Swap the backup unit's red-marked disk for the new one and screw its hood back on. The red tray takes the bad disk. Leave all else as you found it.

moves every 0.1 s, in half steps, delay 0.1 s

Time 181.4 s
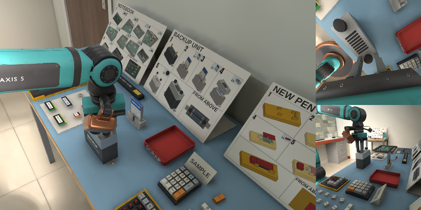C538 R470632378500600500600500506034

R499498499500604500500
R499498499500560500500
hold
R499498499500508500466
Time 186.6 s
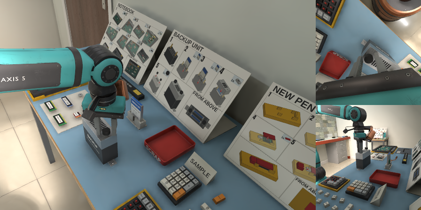C538 R471632378500600500403500525034

R497498500500652500500
R497498500500652500500
R499498499500652500500
R499496499499652499500
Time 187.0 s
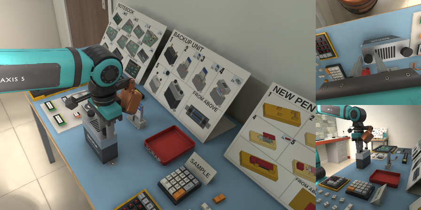C538 R470633378500600500454499589034

R499496499499652499500
R499496499499652499500
R499498499500650500500
R497498500500652500500
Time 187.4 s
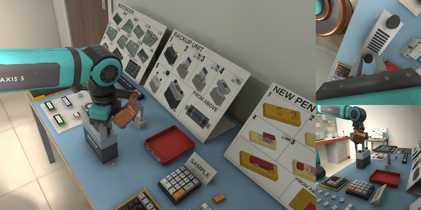C538 R470632378500600500525500597034

R497498500500652500500
R497498500500652500500
R499498499500652500500
R499498499500652500500
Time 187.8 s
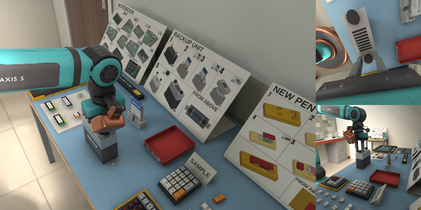C538 R470632378500600500589500546034

R499498499500652500500
R499498499500644500500
R499498499500604500500
R499498499500560500500
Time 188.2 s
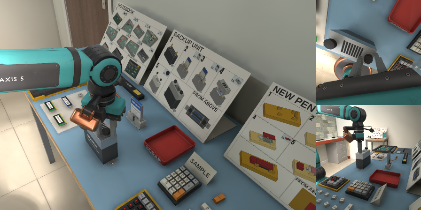C538 R470632378500600500592500461034

hold
R499496499500508500466
hold
hold
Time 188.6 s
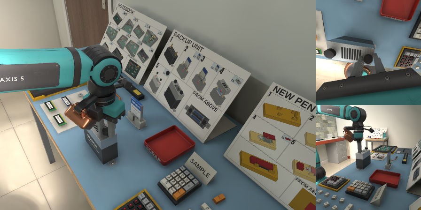C538 R470632378500600500587500451023

hold
R499498499500492500500
R499498499500452500500
R499498499500408500500
R499498499500372500500
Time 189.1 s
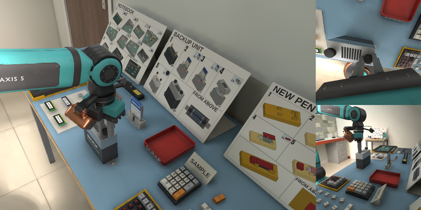C538 R470632378500600500593500462023

R499498499500356500500
R499498499500350500500
R499498499500348500500
R499498499500348500500
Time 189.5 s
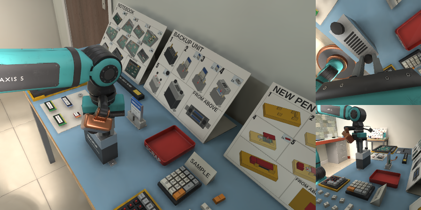C538 R470632378500600500596500528023

R499498499500348500500
R499498499500348500500
R499498499500348500500
R499498499500348500500
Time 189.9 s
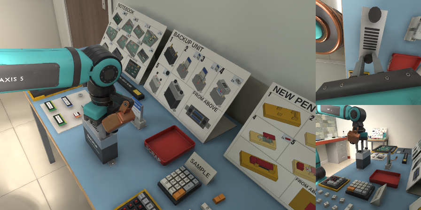C538 R470632378500600500544500590023

R499498499500348500500
R499498499500348500500
R499498499500348500500
R499498499500348500500
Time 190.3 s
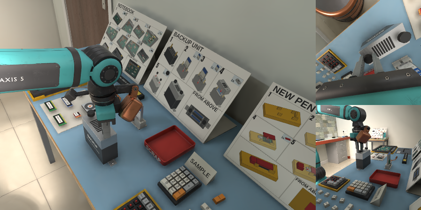C538 R470632378500600500453500588023

R499498499500348500500
R499498499500348500500
R499498499500348500500
R499498499501348499500
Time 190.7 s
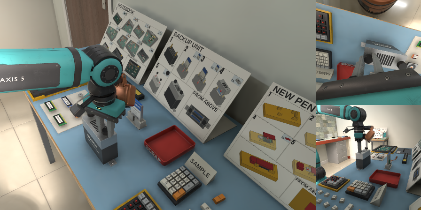C538 R470632378499600500406500534023

R499498499501348499500
R499498499500348500500
R499498499500348500500
R500498500500348500500
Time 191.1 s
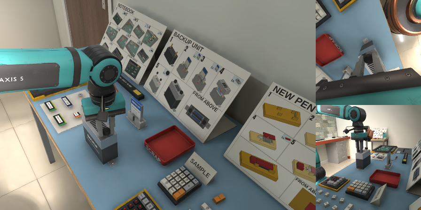C538 R470632378500600500412500453023

R497498500500348500500
R499498499500348500500
R497498500500356500500
R499496499500394500500
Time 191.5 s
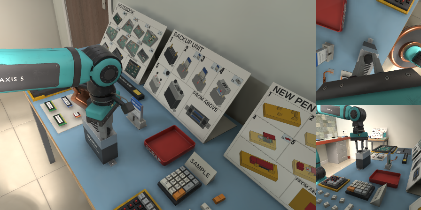C538 R470632378500600500476500403023

R499492499
hold
hold
R497496500500498500500
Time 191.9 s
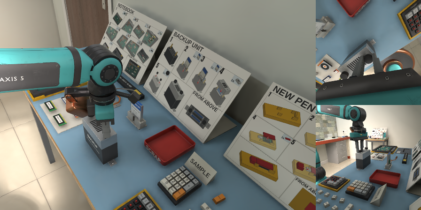C538 R470632378500600500522500402023

hold
hold
R499498499
R499498499500500500515
hold
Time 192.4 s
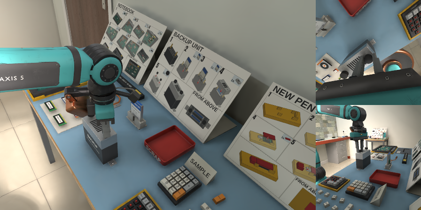C538 R470632378500600500522500403024

hold
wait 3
R499486499
R497474500500504500511
R493460505500520500500
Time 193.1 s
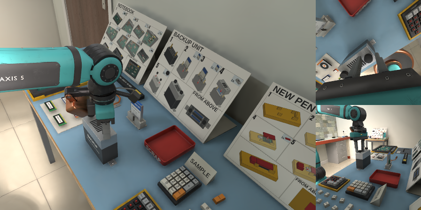C538 R470631378500600500522500403038

R488454513500544500521
R480464522500576500500
R473476532500606500510
R469490537500624500500
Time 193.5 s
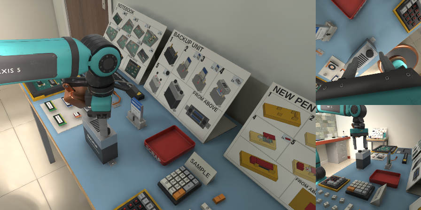C538 R469625379500600500503500400060

R468500538500630500506
R470518533500616500500
R476538527500592500500
R482560516500560500500
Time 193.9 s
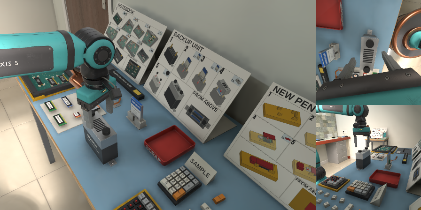C538 R465625385500600500440500420076

R492570509
R496562502
R497542500501504499500
R499522499
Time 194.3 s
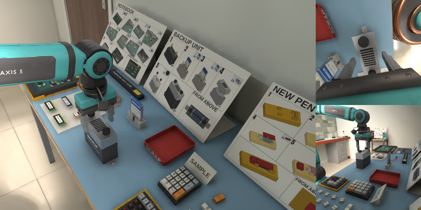C538 R463635388499600499421499438076

hold
R499502499
hold
hold
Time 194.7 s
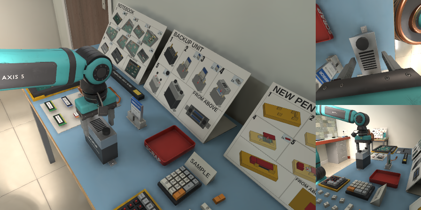C538 R463638388500600500421500439076

hold
R499498499500500500460
R499498499500500500460
R499498499500500500460
R499498499500500500460
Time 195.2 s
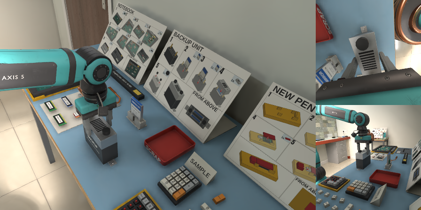C538 R463638388500600500421500439056

R499498499500500500490
R499498499500500500490
R499498499500500500490
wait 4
R497490500
R497484500
R497482500
R499484499
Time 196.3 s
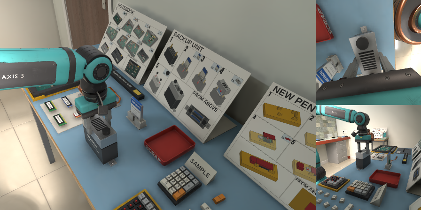C538 R463637388500600500421500439055

R499488499
R499488499
R499488499
R499484499
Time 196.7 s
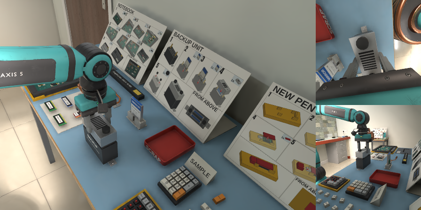C538 R463636388500600500421500439055

R499476499
R499466499
R500448497500502500500
R504432496500506500500
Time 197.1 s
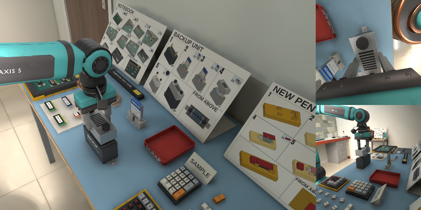C538 R463632388500600500421500439055

R516432485500522500500
R531446472500544500500
R554476452500574500500
R572506436500598500500
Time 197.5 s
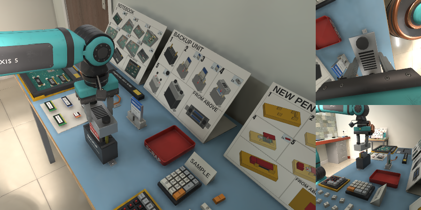C538 R466623385500600500413500451055

R587528425499616499500
R594540417499626499500
R594548417499626499500
R588556421499620499500
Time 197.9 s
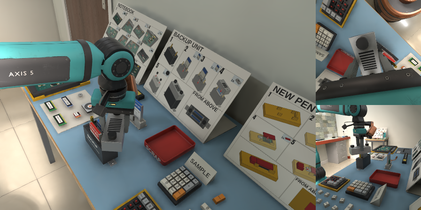C538 R481628372499600500402499520055

R575570433499600499500
R558586448499578499500
R535596467500550497500
R516598482
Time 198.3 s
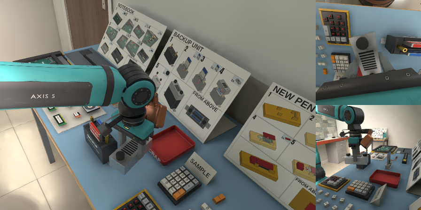C538 R492641363499600500423499563055

R504580493500512497500
R500556497
R499530499
hold
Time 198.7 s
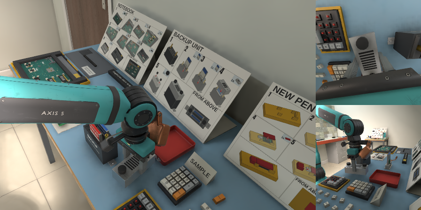C538 R493652362500600500426500567055

hold
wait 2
R497500500
R497506500
R497514500
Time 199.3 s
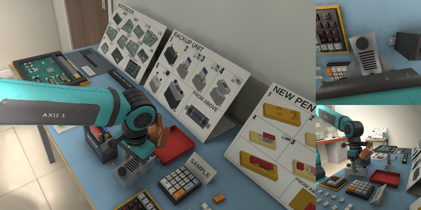C538 R493653362500600500426500567055

R497522500
R497520500
R497516500
hold
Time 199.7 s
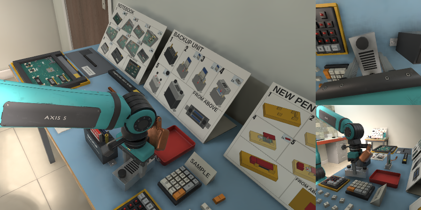C538 R493656362500600500426500567055

R499502499
hold
hold
R497498500500498500518
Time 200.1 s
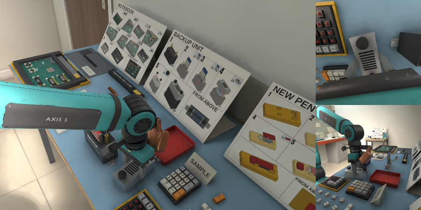C538 R493657362500600500426500567055

R497498500
hold
R499498499500500500500
hold
hold
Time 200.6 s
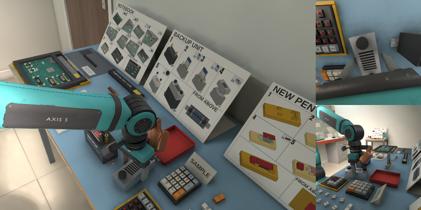C538 R493657362500600500426500567073

R497482500
R497464500
R496432502
R490408505
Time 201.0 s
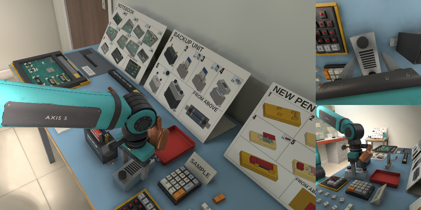C538 R493653363500600500426500567073

R479394511500504500500
R466392520500506500503
R446402532500508500500
R430416545500510500500
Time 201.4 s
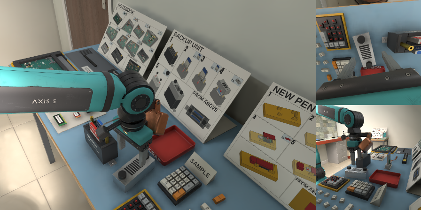C538 R490639364500600500427500568076

R411436557500512500500
R397448566500514500504
R388460574500516500500
R388468574501516501500
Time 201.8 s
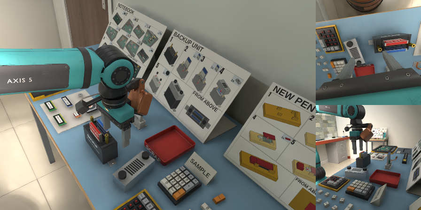C538 R476629373500600500432500573080

R398484565501514501500
R419500551501512501500
R448514531
R471520517
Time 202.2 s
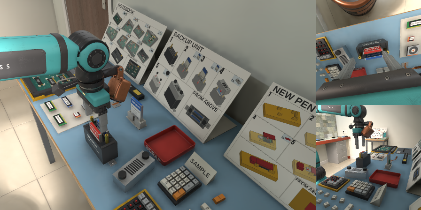C538 R460627384500600500438500578080

R489514506
hold
hold
R499500499
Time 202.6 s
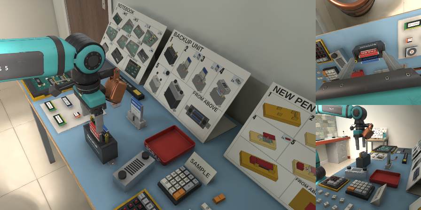C538 R459629385500600500438500579080

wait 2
R499504499
R499512499
R499526499
R499536499
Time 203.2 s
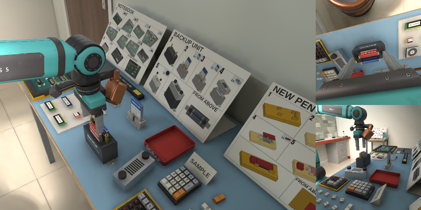C538 R459631385500600500438500579080

R499542499
R499540499
R499532499
R499522499
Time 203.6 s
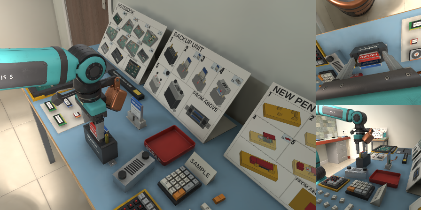C538 R459637385500600500438500579080

hold
hold
hold
R497498500500500500460
R497498500500500500460
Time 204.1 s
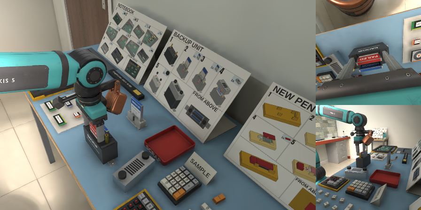C538 R459639385500600500438500579080

R497498500500500500460
R499498499
hold
R499498499500500500460
R499498499500500500490
R499498499500500500490
R499498499500500500490
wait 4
R497494500
R499488499
R499480499
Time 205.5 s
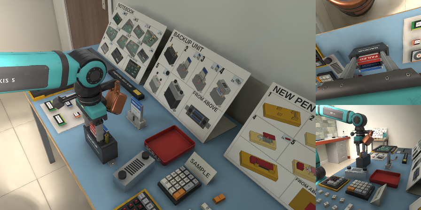C538 R459639385500600500438500579069

R499470499
R499462499
R497454500
R497430500
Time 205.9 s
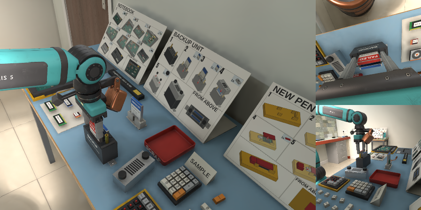C538 R459635385500600500438500579069

R499406499
R499382499
R501372499
R511382499501500499500
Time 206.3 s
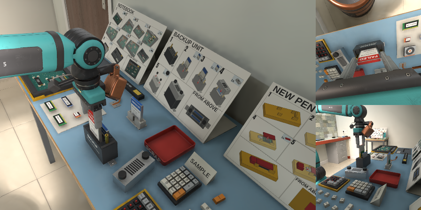C538 R459620385500600500438500579069

R530402503504500496500
R564446510507502490500
R598490513511502485500
R627526518515502481500
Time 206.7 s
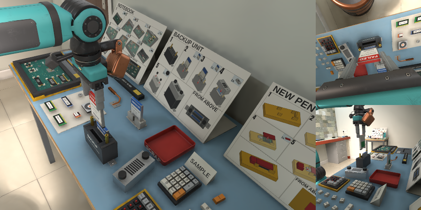C538 R465606386503600502439500579069

R640542518517500478500
R645548518517500475500
R647548520517500475500
R647550520517500475500
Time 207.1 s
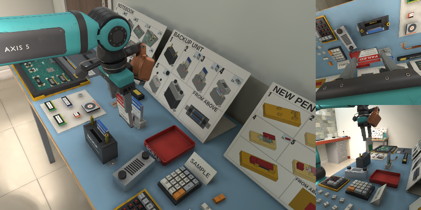C538 R484612389512599510439499579069

R648550521517500475500
R647550520517500475500
R640550518517502475500
R615554515516502479500
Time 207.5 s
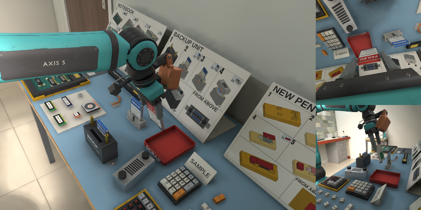C538 R511621393525595520439500579069

R587556511512502484500
R551550506
R523538502
R506522500
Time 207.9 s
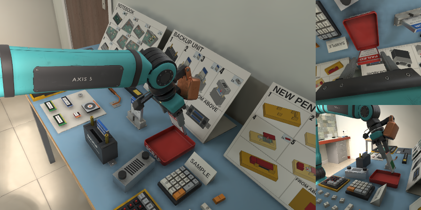C538 R524630395533591525439500580069

hold
hold
hold
hold
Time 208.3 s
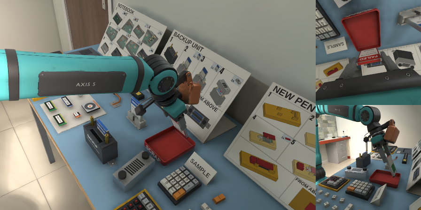C538 R525632395533591525439500580069

R497504500
R497512500
R499528499
R499542499
R490552493
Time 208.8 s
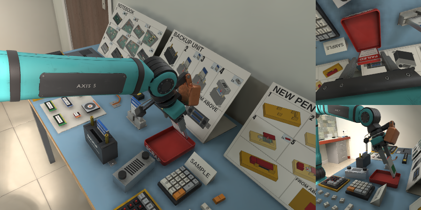C538 R525635395533591525439500580069

R480554487499498501500
R462554474492498509500
R450556463485500519500
R446570459475500534500
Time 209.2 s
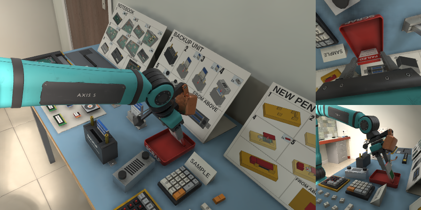C538 R522643393532592524439500579070

R450582463466500547500
R460580472464500549500
R471566479468500541500
R481544488477500531500
